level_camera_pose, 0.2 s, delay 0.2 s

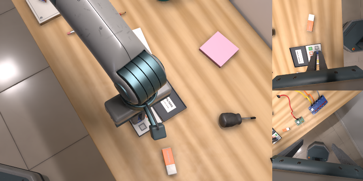R 13 520 -186, 0 100 0, -23 0 -97, 128. L 9 721 186, 0 100 0, -85 0 -53, 9. Camera 1561, 1 94 33, 100 -1 0
R503630203500600500477500403128 L502680297500600500415500447009

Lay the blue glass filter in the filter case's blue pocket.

L502681296501600500415500447015
